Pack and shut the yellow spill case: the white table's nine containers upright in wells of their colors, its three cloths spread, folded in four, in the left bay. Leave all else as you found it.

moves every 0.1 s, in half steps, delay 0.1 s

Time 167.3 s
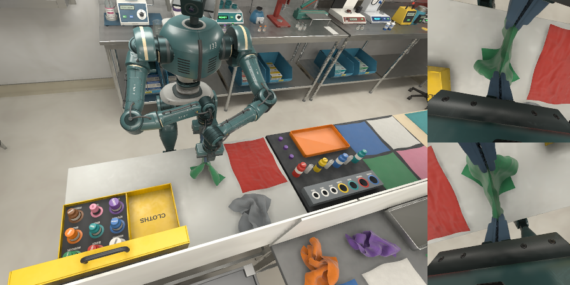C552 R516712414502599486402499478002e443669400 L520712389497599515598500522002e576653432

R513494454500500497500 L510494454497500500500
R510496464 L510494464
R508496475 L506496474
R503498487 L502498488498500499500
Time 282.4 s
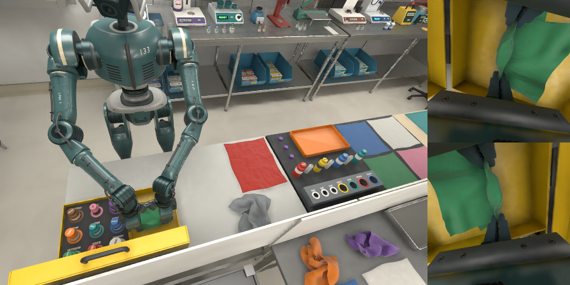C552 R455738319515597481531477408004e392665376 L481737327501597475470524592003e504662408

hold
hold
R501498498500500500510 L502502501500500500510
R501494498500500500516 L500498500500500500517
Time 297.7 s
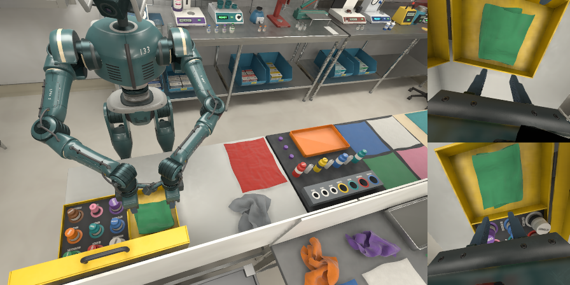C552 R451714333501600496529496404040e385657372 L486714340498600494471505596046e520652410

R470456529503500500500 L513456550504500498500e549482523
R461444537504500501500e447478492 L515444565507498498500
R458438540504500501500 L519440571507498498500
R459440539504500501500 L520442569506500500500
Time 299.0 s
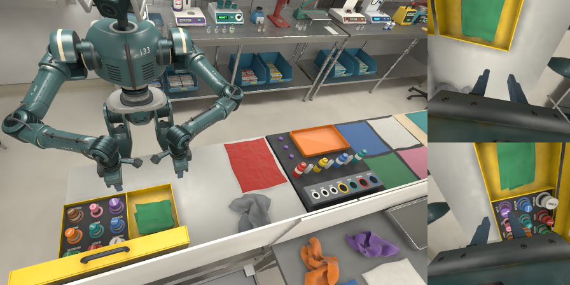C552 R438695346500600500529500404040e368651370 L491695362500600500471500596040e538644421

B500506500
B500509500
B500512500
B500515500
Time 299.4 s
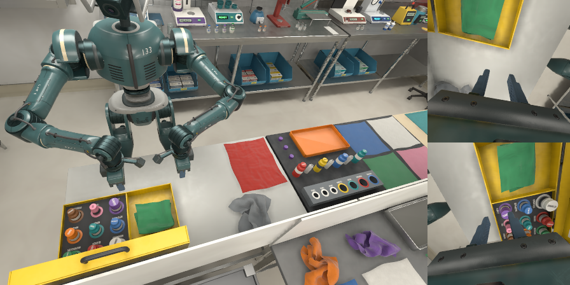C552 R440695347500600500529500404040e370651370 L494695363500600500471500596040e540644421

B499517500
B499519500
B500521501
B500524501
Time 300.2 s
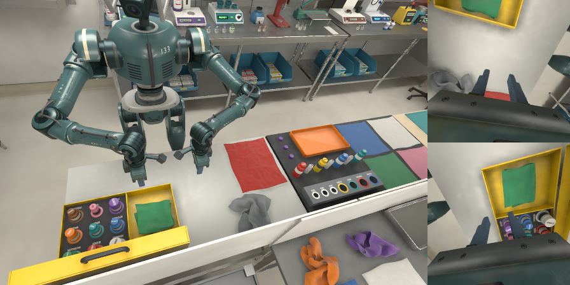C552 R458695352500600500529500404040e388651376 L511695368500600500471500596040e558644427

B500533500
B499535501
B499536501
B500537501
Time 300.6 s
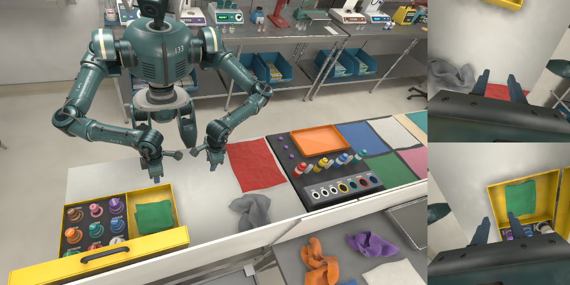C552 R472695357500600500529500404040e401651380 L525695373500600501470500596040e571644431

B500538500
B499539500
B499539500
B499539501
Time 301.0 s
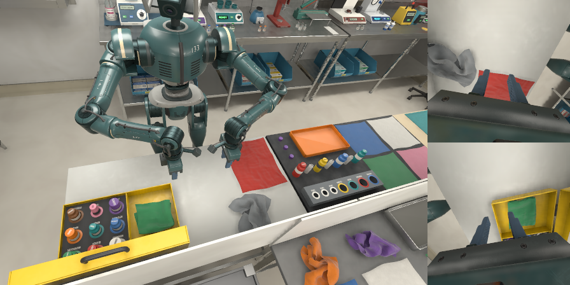C552 R488695362500600500529500404040e417651385 L541695378500600500470500596040e587644437

B500540501
B500540500
B499540500
B499540500
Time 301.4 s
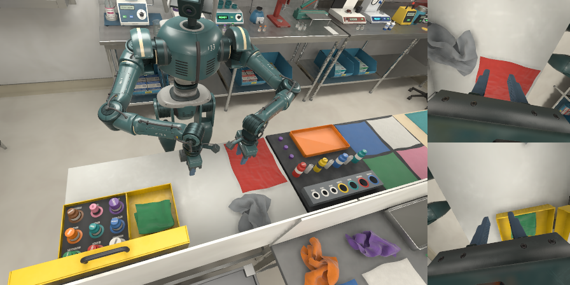C552 R504695367500600500530500404040e434651390 L558695383500600500470500595040e604644442

B499539501
B500538501
B500538500
R498500499 B499537500
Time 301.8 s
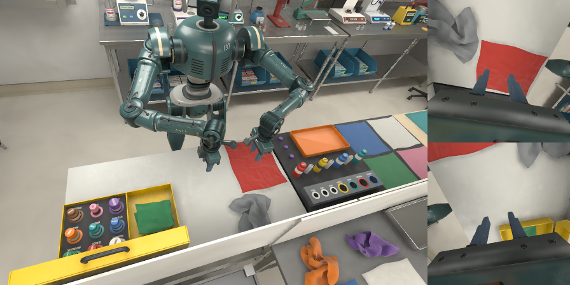C552 R521695372500600500530500405040e450651395 L574695389500600500470500595040e620644448

B499536500
B499534501
B500533501
B500531500
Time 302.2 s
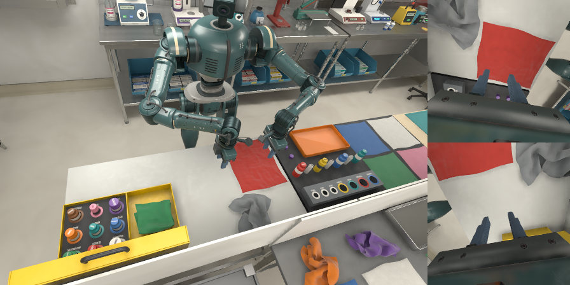C552 R534695377500600500530500405040e465651400 L587695393500600500470500595040e635644452

B500529500
B499527500
B499525500
B500523500
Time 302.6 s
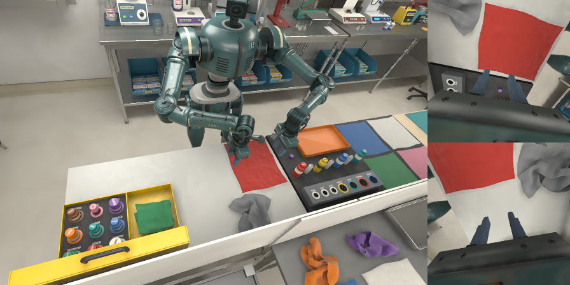C552 R548695381500600500530500405040e478651404 L602695398500600500470500595040e647644456

B500521501
B500519501
B500517500
B500514500
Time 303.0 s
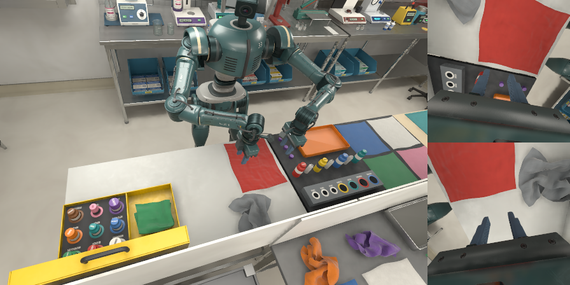C552 R556695384500600500530500405040e487651407 L610695400500600500470500595040e656644459

B499511500
B499508500
B500506500
hold
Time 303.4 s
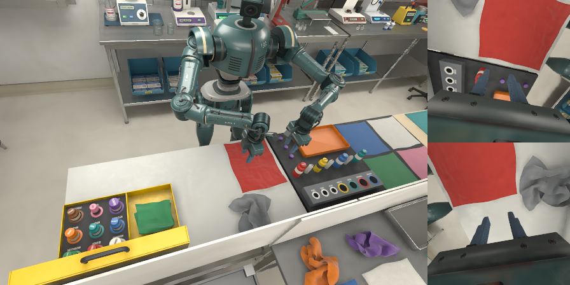C552 R562695386500600500530500405040e491651409 L615695402500600500470500595040e661644461

hold
hold
hold
hold
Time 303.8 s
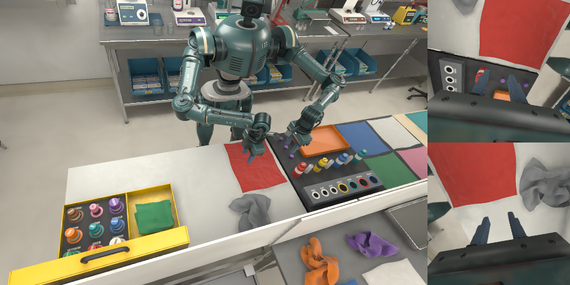C552 R563695386500600500530500405040e492651409 L616695402500600500470500595040e662644461

hold
hold
R502518494 L502518494
R508540488 L506540487501500498500
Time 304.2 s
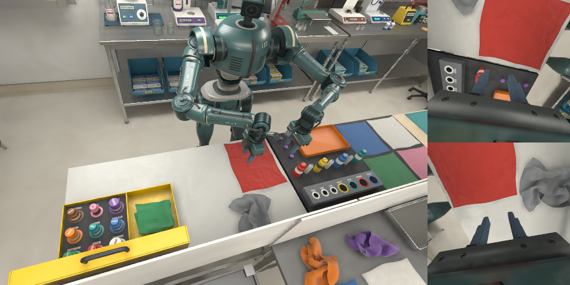C552 R563695386500600500530500405040e492651409 L616695402500600500470500595040e662644461

R511564481 L508564478501502496500
R512580476500502500500 L508578472
R514588475 L509586471501502496500
R516588475 L512588471501502496500
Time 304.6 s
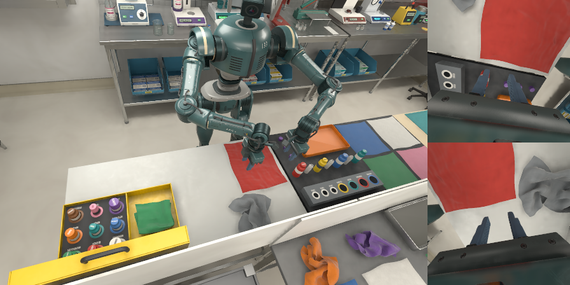C552 R564705383500600500530500405040e495656410 L617705399502600501470500596040e658649460

R516588475 L512588471501502496500
R514582475498502499500 L510582472
R508564481 L507562477498502496500
R508542488 L504542485
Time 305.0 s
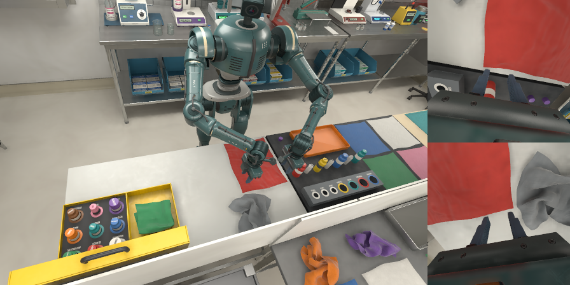C552 R567725377499600500529501404040e503663412 L620724393505600503472499596040e650657456

R505520494 L502520491
R501506498 L501506498
hold
hold
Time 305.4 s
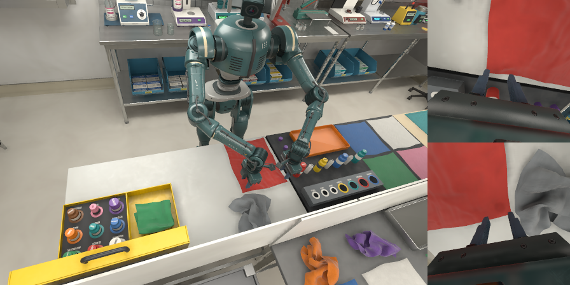C552 R569732374500600500528500404040e506665414 L621732390507600502472500596040e647660455

L500500500
hold
hold
R498498499
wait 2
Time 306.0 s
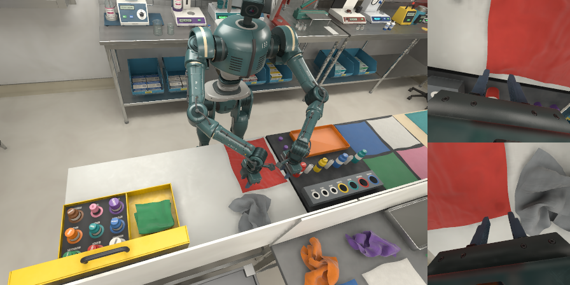C552 R568732374500600500528500404040e506665414 L621732390507600502472500596040e647660455

hold
R500506500 L500504500
R500512500 L500512500
R500520500 L502520501
R500524500 L503522500e494502498
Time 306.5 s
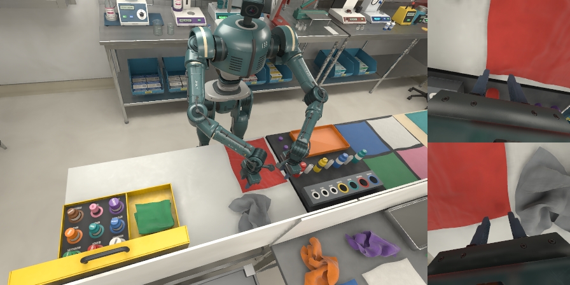C552 R568734374500600500528500404040e506665414 L621734390507600502472500596040e647660455

R502526501503502500500 L502524501
R502524501 L502524501
R502518501500500500500 L503520503
R500512500 L502512501502500501500
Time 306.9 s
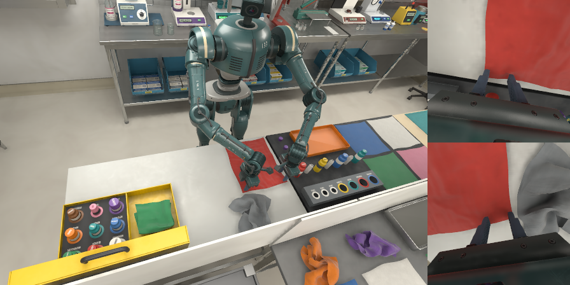C552 R568739374500600501527501404040e508667415 L622739390507600502472500596040e645661455

R500506500 L500506500
hold
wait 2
R500502500 L500500500
R500504500 L500504500
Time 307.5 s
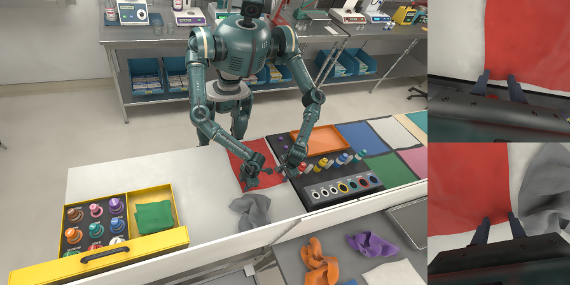C552 R569740374500600500528500404040e509668415 L622740390506600502472499596040e644662455

R500506500 L500506500
R500508500 L500506500
R500508500 L503506500
R500506500 L502506501
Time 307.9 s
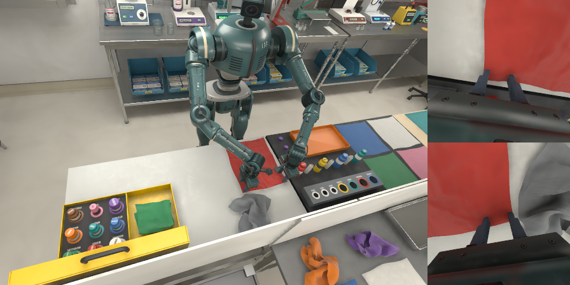C552 R568742374500600500528501404040e509668416 L622741390506600502472499596040e644663455

R500508500 L500506500
L500508500
L500508500
R499506502 L500510500
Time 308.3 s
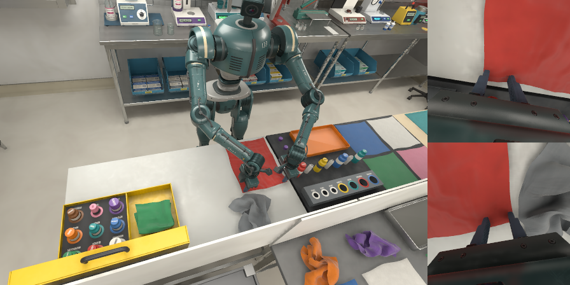C552 R569742374500600500528500404040e509668416 L622742390506600502472500596040e644663455

hold
R500506500
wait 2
R500506500502500501493 L502508501503500500493
hold
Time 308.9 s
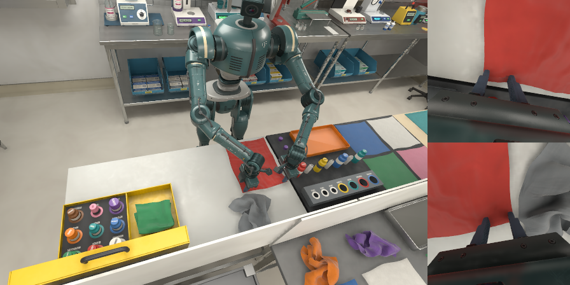C552 R569742374500600500528500404040e509669416 L622742390506600502472500596040e644663455

hold
R499508502
R499508502501500498495 L500506503500500500496
hold
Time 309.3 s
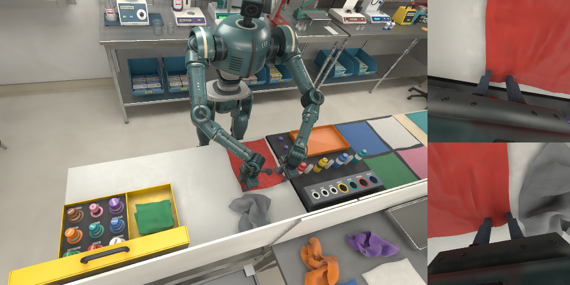C552 R569742374500600500528500404033e509669416 L622742390507600502472500596033e643663455

L500508503503500500500
hold
R497506500502500501495 L500508503503500500494
hold
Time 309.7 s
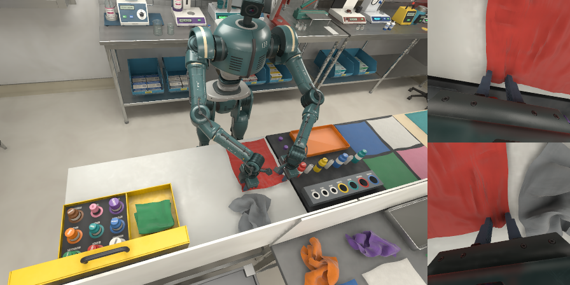C552 R569742374501600500528500404028e509669416 L622742390507600502472500596029e643663455

R499508502
hold
R499508502502500501495 L500508503500500500495
hold
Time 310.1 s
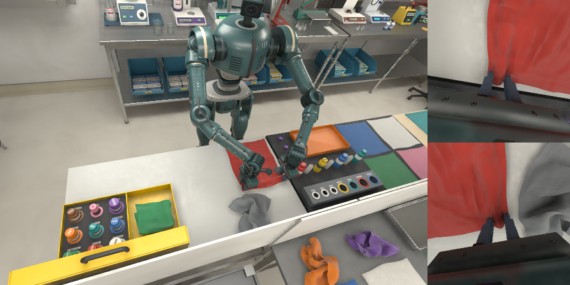C552 R569742374500600500528500404020e509669416 L622742390507600502472500596019e643663455

L500508503503500500500
hold
R497506500502500501494 L500508503503500500495
hold
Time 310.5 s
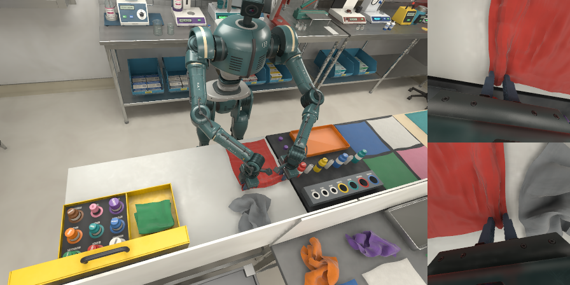C552 R569742374500600500528500404014e509669416 L622742390507600502472500596015e643663455

R499508502
hold
R497508500500502500497 L500508503500500500496
R497508500500500500506
hold
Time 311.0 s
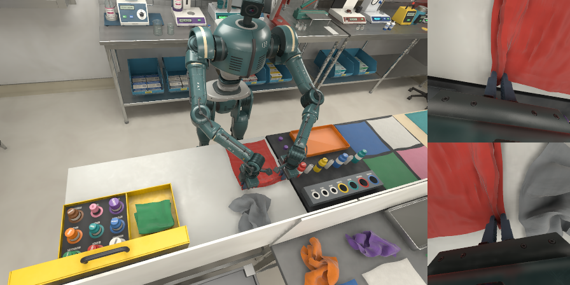C552 R569742374500600500528500404010e509669416 L622742390507600501472500596010e644663455

R497508500502500501500 L503508503503500500500
R497508500502502501504 L503508503503500500497
hold
L500508503501500498504
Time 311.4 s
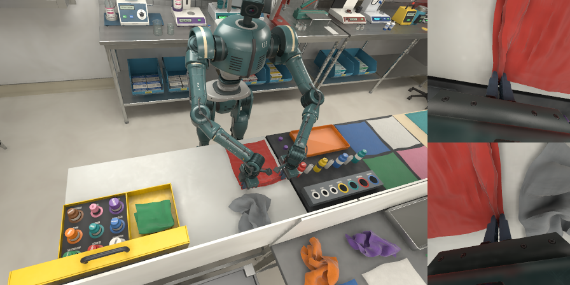C552 R569742374500600500528500404004e509669416 L622742390507600502472500596004e643663455

R499506502
R499508502500500500490 L502508501502500501495
L502508501502500501500
hold
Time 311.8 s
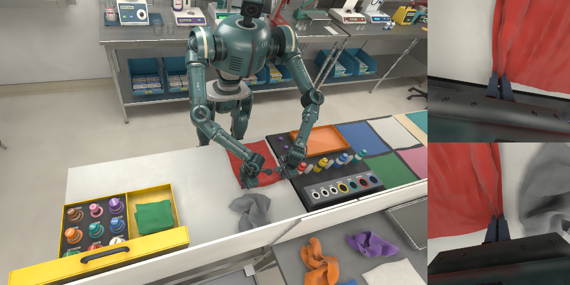C552 R569742374500600500527500404002e509669416 L622742390507600502472500596005e643663455

R497508500502500501500
hold
hold
hold
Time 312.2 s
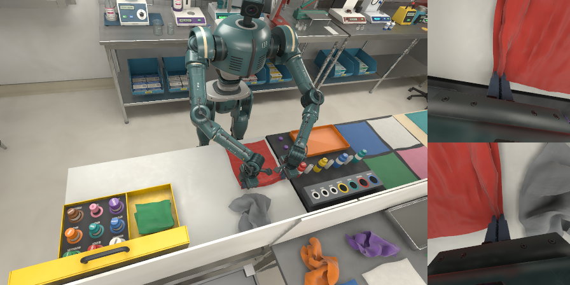C552 R569742374500600500527500404002e509669416 L622742390506600502472500596002e643663455

hold
R499496502497500500500 L500498503498500499500
R497482503496500499500 L500484506497500497500
R498464506493498499500 L499466507493500496500
R497452510491498498500 L498452512488500498500
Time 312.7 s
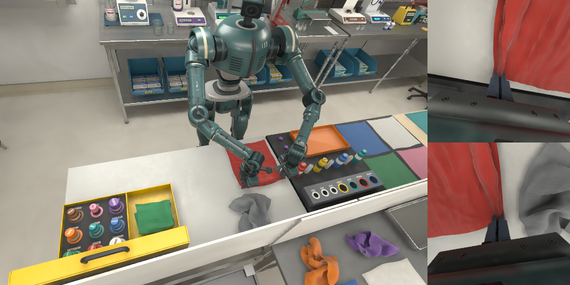C552 R568739375501600498528498404002e507669416 L622740391508600500472502596002e645663456

R494450516488500498500 L497450519488500498500
R492452522487500497500 L493452523488500498500
R490456528488500495500 L492458528488500498500
R490460531490500497500 L491462532490500499500
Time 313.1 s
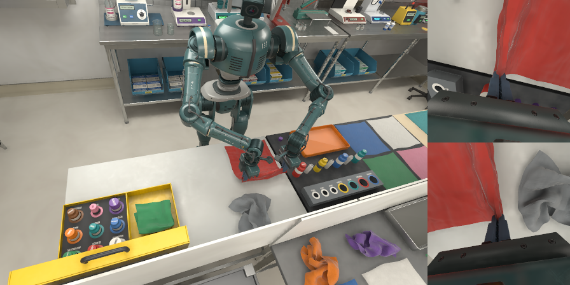C552 R567729379503599489528489405002e498666414 L620729395509599491472511595002e655659460

R490466536490500497500 L490466536490500499500
R490470539490500497500 L489470541488500498500
R487476544488500498500 L488476545490500497500
R485480545488500498500 L487480546490500497500e526490522
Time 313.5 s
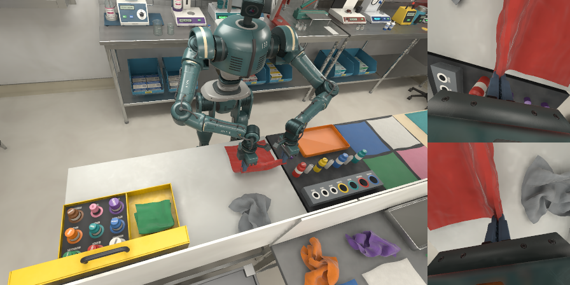C552 R565722386506598482528481406002e490665414 L618722402510598483472519594002e662656466

R487486546490500497500e472498505 L487486546490500499500
R487490546491500498500 L487492546490500499500
R486496548490500497500 L487498549488500498500
R486502548490500497500 L487502549488500498500
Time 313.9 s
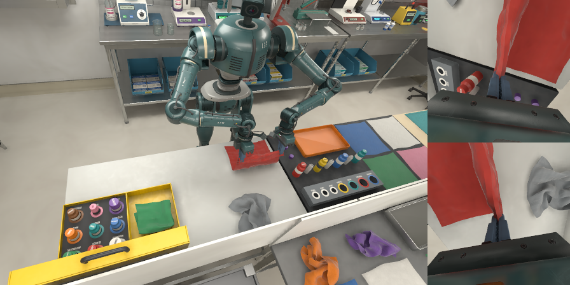C552 R562718398508596474527473408002e483665415 L615719413511596475473527592002e667655471

R486508548490500497500 L486508548488500498500
R486514548488500498500 L487514546490500497500
R485520545488502498500 L488520545490502497500
R488524542488502498500 L488524542488502498500
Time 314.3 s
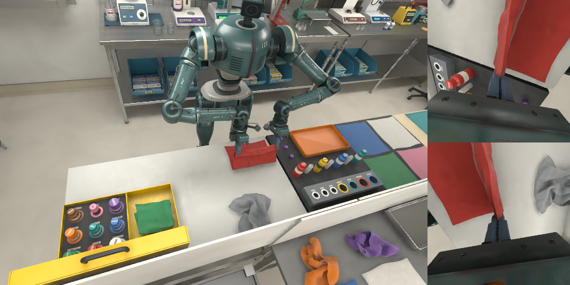C552 R559720408510593466527464410002e479668418 L612721424513593467474536590002e670658476

R489528541490500497500 L488528542488500498500
R489532538490500497500 L489532538488500498500
R490536533490500497500 L490536533490500499500
R491538529490500497500 L491538529490500499500
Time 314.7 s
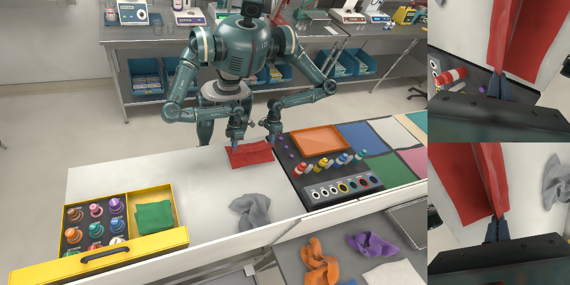C552 R557726416512591459525458413002e477673422 L609727432514590460475543587002e670663481

R495532522493500499500 L493532520493500499500
R497524513496500499500 L495522512496502499500
R498512506 L499512504
R499504502
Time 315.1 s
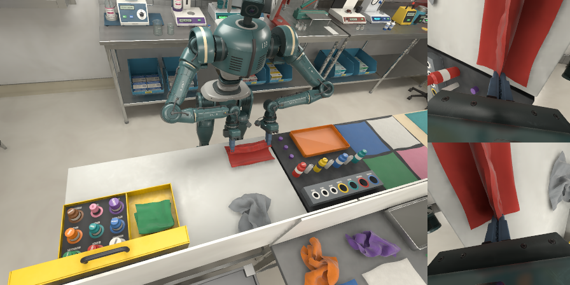C552 R555733421513588454525453415002e476677425 L608733436515588455476547585002e669668484

hold
hold
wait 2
R499508502507500504500 L499506504507500504500
R496518505516500506500 L499514507515500507500
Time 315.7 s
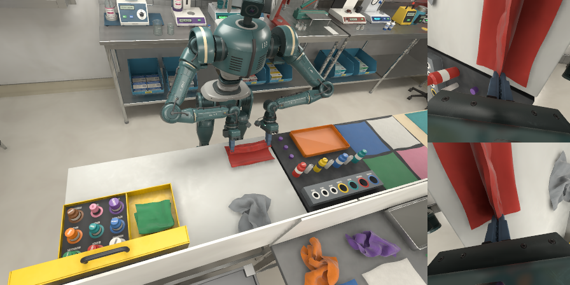C552 R555733421513588454525453415002e476677426 L608734437514588455476547585002e669668484

R498522506523500507500e502490491 L499518507522500508500
R496520507528500508500 L499520507529500509500
R496516507531500510500 L498518509532500509500e499486483
R496514507532500509500 L498514509530500507500e498486480
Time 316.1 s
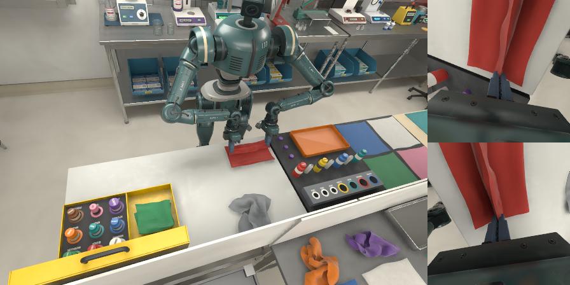C552 R555737422509595469526468409002e477676424 L608737438509595469473532591002e670667483

R499510504530500507500 L500510506528500508500
R499508504526500506512 L500508503528500508512
R499504502520500507500 L500504503523500507500
R500502500518498507524 L499500502517500504522
